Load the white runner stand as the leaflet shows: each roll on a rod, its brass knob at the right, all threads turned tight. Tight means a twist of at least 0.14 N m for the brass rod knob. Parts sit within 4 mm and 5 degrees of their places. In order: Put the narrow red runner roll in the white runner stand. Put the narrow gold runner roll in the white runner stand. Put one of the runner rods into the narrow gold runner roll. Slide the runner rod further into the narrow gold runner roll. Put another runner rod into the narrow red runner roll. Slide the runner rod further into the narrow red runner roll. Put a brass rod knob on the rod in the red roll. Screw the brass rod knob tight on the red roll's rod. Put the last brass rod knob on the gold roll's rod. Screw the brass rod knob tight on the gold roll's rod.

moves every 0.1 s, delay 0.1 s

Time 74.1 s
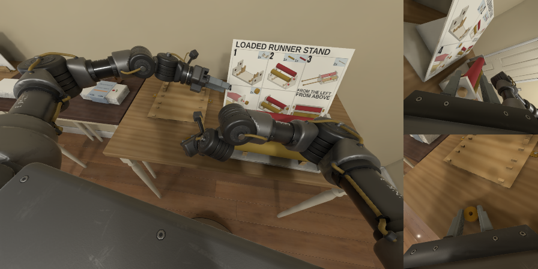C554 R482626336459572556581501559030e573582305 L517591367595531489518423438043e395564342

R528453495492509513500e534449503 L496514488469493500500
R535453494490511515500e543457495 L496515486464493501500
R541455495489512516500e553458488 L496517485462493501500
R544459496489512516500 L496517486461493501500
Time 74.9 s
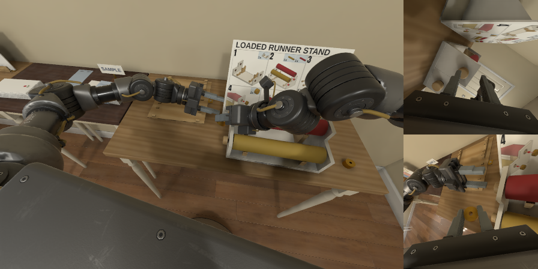C554 R513591333447567553585547526030e611551296 L513605357597519482524410536043e391581335

R556477498490513515500 L498507493481498501500
R558481499490513515500 L499504496489499500500
R559486499490513516500 L499502498495499500500
R559490499490513516500
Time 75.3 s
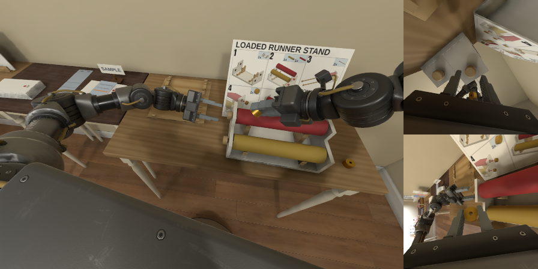C554 R537581332443562553574567501030e633553276 L512608353597514481523426563043e390586333

R560493499491513515500 L500500500
R560496499491513515500
R560500499491513515500
R560503499491513516500e516503447
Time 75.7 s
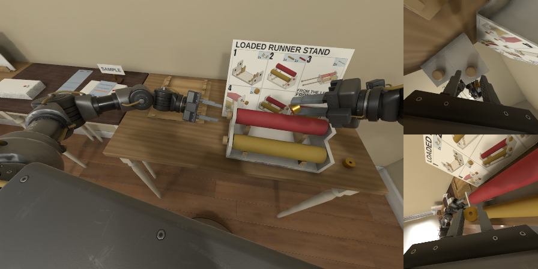C554 R563578331440556556554581477030e647558251 L512608353597514481523427564043e390586332

R559506498492513516500e512502452
R559510498492513516500 Le500497501
R558514498492513516500
R557517499492512515500
